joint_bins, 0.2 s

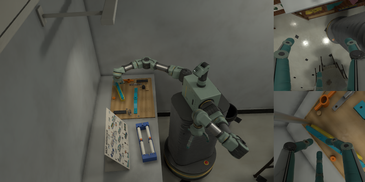R joints 96 50 -103 58 -142 108 65, 576 -573 136, -1 -42 -91, 1 91 -42, 40, tips 0 -28 146, 24 14 147, -24 14 147. L joints 153 76 -110 130 -108 145 -88, 253 359 329, 0 0 -100, 0 -100 0, 142, tips 0 82 147, 71 -41 147, -71 -41 147. Torso joints 305. Base. Camera 797 1046 1624, -17 -68 -71, -95 30 -6

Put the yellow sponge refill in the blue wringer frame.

122 132 130 129 129 121 129 71 128 128 128 128 128 128 128 128 128 128 128 128 128 128 128 128 255 128 128 128 128 128 128 128 128 128 128 128 128 128
